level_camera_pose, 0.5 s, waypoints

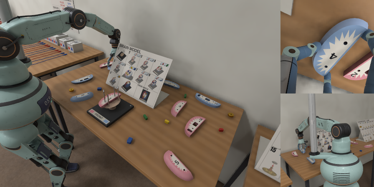R -166 560 1177, 7 99 -7, -70 10 70, 99, tips 0 -22 147, 65 39 146, -65 38 146. Base. Camera 598, 2 58 81, 100 -4 0
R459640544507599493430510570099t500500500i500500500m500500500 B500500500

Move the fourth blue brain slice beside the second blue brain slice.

R434630536507599493430510570085t500518492i495486502m504487502
